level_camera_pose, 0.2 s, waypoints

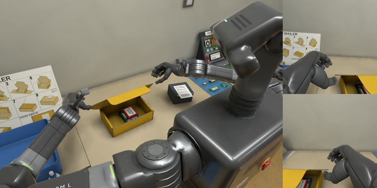R 89 576 810, -69 72 -7, -29 -19 94, 40, tips 15 19 124, 21 74 125, 4 74 125, -12 75 122, -27 76 109. L -230 575 610, 36 72 59, 73 18 -66, 39, tips 15 -20 124, 21 -74 125, 4 -74 125, -12 -74 121, -27 -76 109. Base. Camera 1566, 2 65 76, 100 -2 0
R522644453431572493471481594040t500500500i500500500m500500500r500500500l500500500 L443644402536572559573518434039t500500500i500500500m500500500r500500500l500500500 B500500500

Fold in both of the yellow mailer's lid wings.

R518648452431572493471481594031t500505500i500495500m500496500r500494500l500495500 L446646406537572559572518433029t500494500i500505500m500504500r500504500l500505500
